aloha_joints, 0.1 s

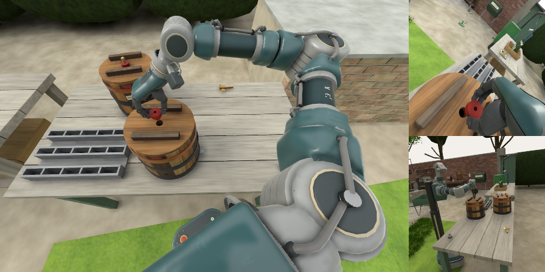R joints 92 56 -83 118 100 -60 -9, 458 -68 277, 1 0 -100, 34 94 0, 31, tips 15 23 124, 24 68 125, 6 69 125, -10 43 56, -22 42 51. Torso joints 693. Base. Head -31 58. Camera 112 -40 630, 45 -28 -85, -52 -85 0
[1.607, 0.985, -1.453, 2.055, 1.747, -1.055, -0.165, 0.32, 0.015, 0.023, 0.124, 0.024, 0.068, 0.125, 0.006, 0.069, 0.125, -0.010, 0.043, 0.056, -0.022, 0.042, 0.051, 0.693, 0.000, 0.000, 0.000, -0.548, 1.008]

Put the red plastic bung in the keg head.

[1.592, 0.985, -1.459, 2.061, 1.730, -1.042, -0.161, 0.16, 0.017, 0.037, 0.121, 0.023, 0.060, 0.123, 0.006, 0.062, 0.123, -0.010, 0.043, 0.056, -0.021, 0.041, 0.052, 0.693, 0.000, 0.000, 0.000, -0.548, 1.008]
